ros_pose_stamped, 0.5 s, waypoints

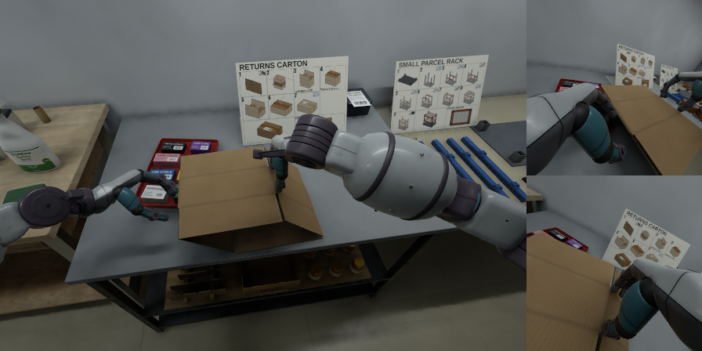R 651 -114 210, 1 11 -99, 100 -8 0, 64, tips 21 16 154, 30 100 155, 5 100 154. L 611 192 187, -14 -75 -65, -98 19 -1, 63, tips 21 -16 153, 29 -99 155, 6 -100 154. Base. Head -8 49. Camera 175 -10 755, 66 -9 -75, -13 -99 0
right_pose: {position: {x: 0.6506, y: -0.1136, z: 0.2095}, orientation: {x: -0.733, y: -0.678, z: -0.039, w: 0.037}}
right_gripper: {position: 0.0636}
right_thumb: {thumb_x: 0.0206, thumb_y: 0.0157, thumb_z: 0.1536}
right_index: {index_x: 0.0296, index_y: 0.0998, index_z: 0.1548}
right_middle: {middle_x: 0.0054, middle_y: 0.0996, middle_z: 0.1543}
left_pose: {position: {x: 0.6108, y: 0.1923, z: 0.1873}, orientation: {x: 0.577, y: -0.702, z: 0.268, w: 0.321}}
left_gripper: {position: 0.0628}
left_thumb: {thumb_x: 0.0214, thumb_y: -0.0163, thumb_z: 0.1533}
left_index: {index_x: 0.0292, index_y: -0.0993, index_z: 0.1550}
left_middle: {middle_x: 0.0058, middle_y: -0.0997, middle_z: 0.1545}
base: {forward: 0.0000, left: 0.0000, turn_left: 0.000}
head: {pan: -0.131, tilt: 0.847}

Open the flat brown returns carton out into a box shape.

right_pose: {position: {x: 0.6503, y: -0.1460, z: 0.2277}, orientation: {x: -0.733, y: -0.678, z: -0.041, w: 0.035}}
right_gripper: {position: 0.0378}
right_thumb: {thumb_x: 0.0228, thumb_y: 0.0369, thumb_z: 0.1506}
right_index: {index_x: 0.0295, index_y: 0.0865, index_z: 0.1534}
right_middle: {middle_x: 0.0055, middle_y: 0.0929, middle_z: 0.1533}
left_pose: {position: {x: 0.6103, y: 0.1910, z: 0.1875}, orientation: {x: 0.575, y: -0.703, z: 0.268, w: 0.322}}
left_gripper: {position: 0.0635}
left_thumb: {thumb_x: 0.0220, thumb_y: -0.0162, thumb_z: 0.1534}
left_index: {index_x: 0.0300, index_y: -0.0997, index_z: 0.1544}
left_middle: {middle_x: 0.0051, middle_y: -0.1003, middle_z: 0.1544}
base: {forward: -0.0001, left: 0.0001, turn_left: 0.000}
